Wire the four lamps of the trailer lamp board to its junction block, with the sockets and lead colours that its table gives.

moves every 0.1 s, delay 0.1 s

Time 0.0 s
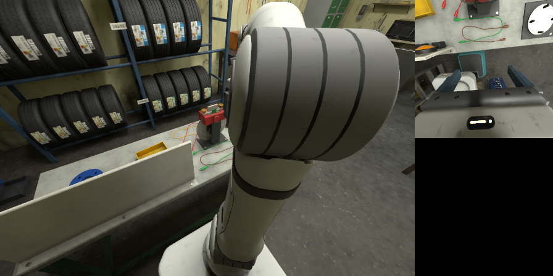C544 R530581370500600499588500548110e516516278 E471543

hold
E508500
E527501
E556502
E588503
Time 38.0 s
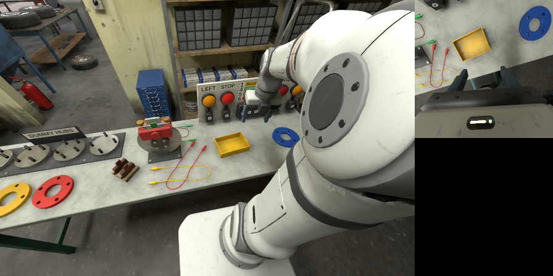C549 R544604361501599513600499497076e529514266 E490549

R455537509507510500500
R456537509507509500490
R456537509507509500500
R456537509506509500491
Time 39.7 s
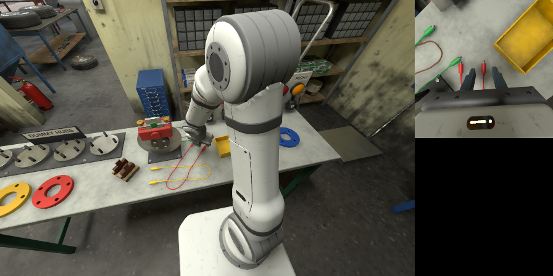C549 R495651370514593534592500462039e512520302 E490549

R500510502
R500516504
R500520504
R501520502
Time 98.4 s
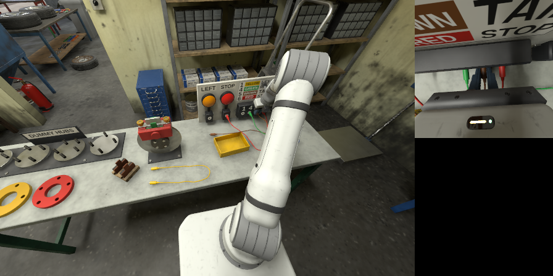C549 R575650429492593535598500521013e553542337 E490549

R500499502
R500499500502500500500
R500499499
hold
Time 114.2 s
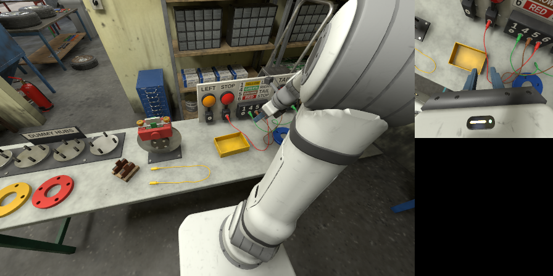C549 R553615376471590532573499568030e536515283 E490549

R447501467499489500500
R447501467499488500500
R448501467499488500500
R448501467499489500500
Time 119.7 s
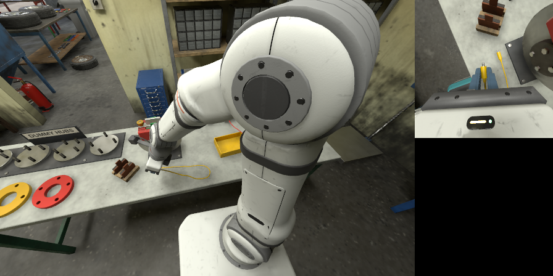C549 R447634326462593504511500599013e520515279 E490549

R541457516500513499500
R542458518500512500500
R542460520500512500500
R542461521499512499500
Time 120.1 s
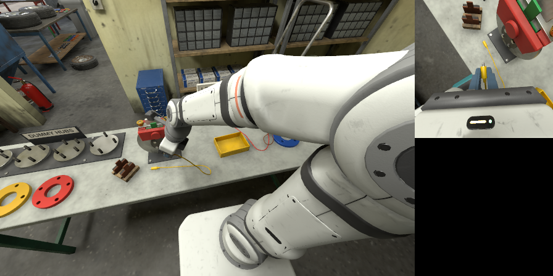C549 R465615333464593511529500596013e536514262 E490549

R542461522500512499500
R543461523500512500500
R544464523500513500500
R545469524500513499500
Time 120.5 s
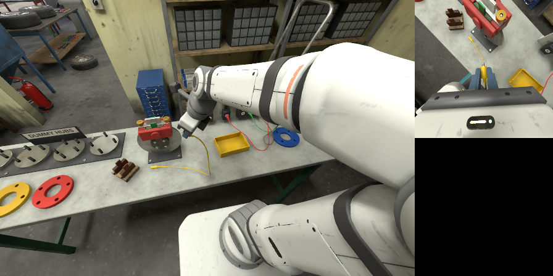C549 R483598342467593517546500589013e538516250 E490549

R547476527500512499500
R549482530500512500500
R551489532500512500500
R552494533500512500500
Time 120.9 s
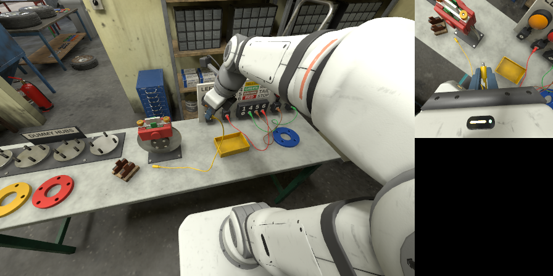C549 R504587353471593523562500579013e533516248 E490549

R551499533500512499500
R549505533500512499500
R544515533501512500500
R538526532501513500500
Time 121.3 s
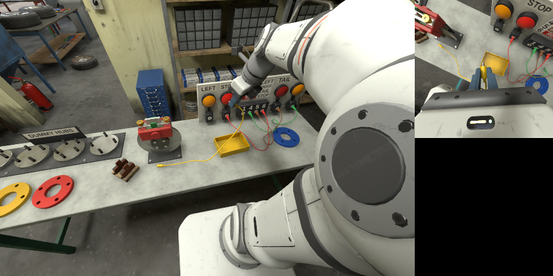C549 R526586366475593527575500566013e528514259 E490549

R532538531500513500500
R528546530500512500500
R526551530501512500500
R525551529501512500500
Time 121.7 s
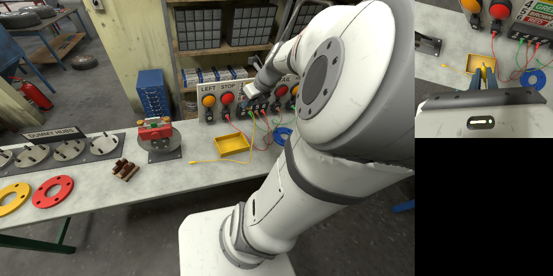C549 R540601379481593532586500551013e531514275 E490549

R525551529500513500500
R525552529500513500500
R524551529500512500500
R522549529501511499500
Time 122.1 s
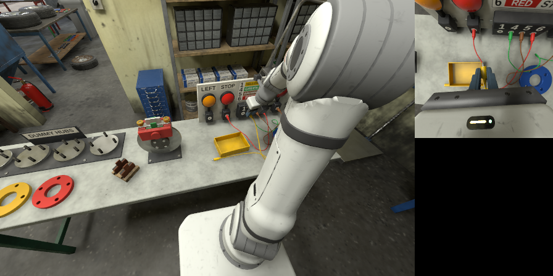C549 R551622391487593535594500535013e537517294 E490549

R516546531501509499500
R509541531500506500500
R502533532500503500500
R497526531501502500500
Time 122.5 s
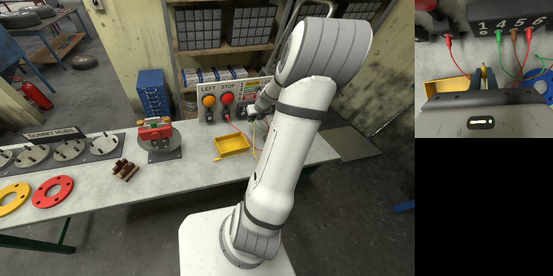C549 R558641403492593536597500523013e543525314 E490549

R495517527
R495510522
R497504514
R498501508
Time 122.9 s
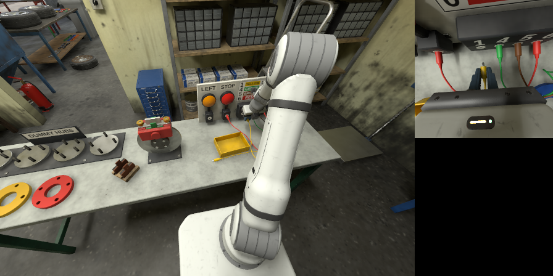C549 R557649415493593537598499521013e544532326 E490549

hold
hold
R500500500
hold
hold
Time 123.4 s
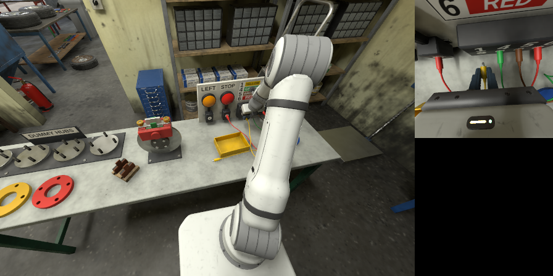C549 R556650417493593537598499521013e544533327 E490549

R499500502
R498500504
R497500507
R497500509
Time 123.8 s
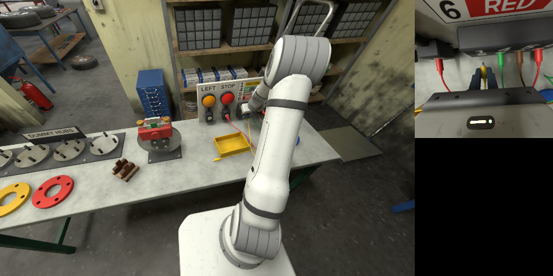C549 R556650418493593537598499521013e543533328 E490549

R497500510
R498500509
R498500509
R498500508
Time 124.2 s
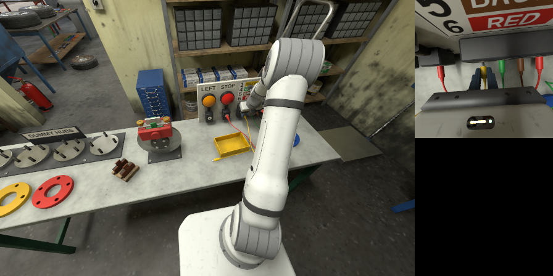C549 R555650422493593537598499521013e543535330 E490549

R498500509
R497500512
R497500512
R497500512
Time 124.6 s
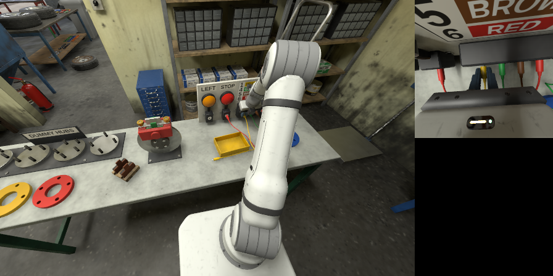C549 R554650425493593535598500521013e543536333 E490549

hold
hold
hold
R498500507
R499500505
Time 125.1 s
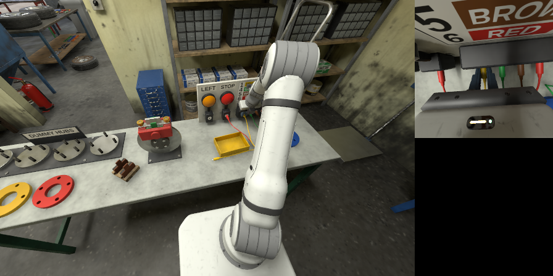C549 R554650425493593535598500521013e543537333 E490549

R499500503
R500500501
R500500500
hold
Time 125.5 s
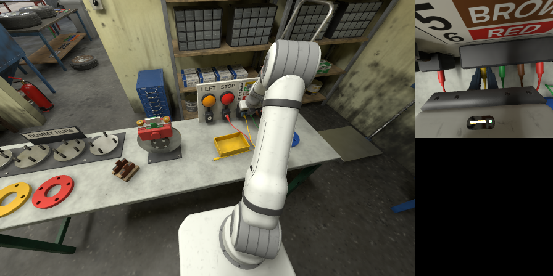C549 R554650425493593537598499521013e543536332 E490549

hold
R500500499500500500514
hold
hold
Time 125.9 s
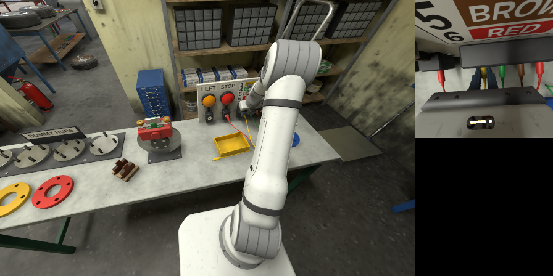C549 R554650424493593537598499521014e543536332 E490549

R500499500
hold
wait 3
R501497498
R501493495
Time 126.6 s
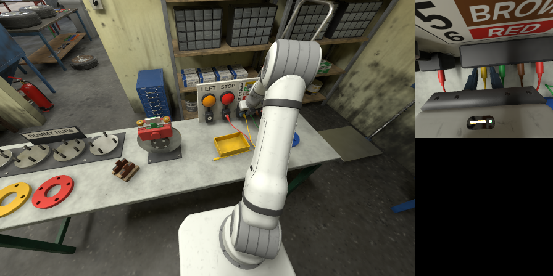C549 R554650424493593537598499521027e543536332 E490549

R501487490500498500500
R499482485500496500500
R496480478499492500500
R492482472499487500500
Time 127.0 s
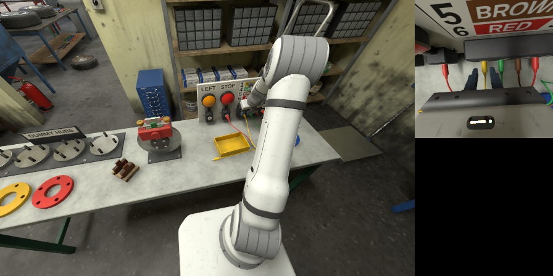C549 R554645421492593537597499524027e542533327 E490549

R487486468499481500500
R483489465499476500500
R481491464499474500500
R480493463499473499500
